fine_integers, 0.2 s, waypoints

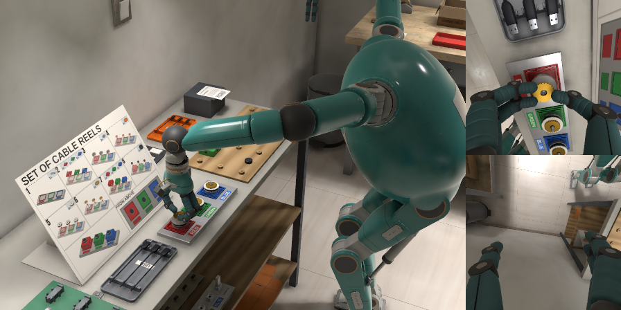R 334 -508 275, 0 0 -100, 0 100 0, 126, tips 0 -75 146, 12 74 147, -12 74 147. L 524 558 48, 0 1 -100, 89 -45 0, 19, tips 0 20 130, 12 -16 131, -12 -15 131. Base. Camera 58 1808 1058, 21 -82 -53, -97 -25 0
33435,-50836,27476,9,31411,-10,12610,0,-7488,14559,1151,7362,14674,-1151,7362,14674,52399,55792,4771,-26739,-16445,-108,1851,0,1982,12988,1152,-1619,13084,-1151,-1540,13054,0,0,0

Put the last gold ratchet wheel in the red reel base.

33438,-50839,27475,13,31412,-12,12610,0,-7487,14559,1152,7361,14675,-1151,7361,14675,52424,55695,4071,-26747,-16442,-112,377,0,1392,12677,1152,-1181,12906,-1151,-1156,12923,-7,13,0
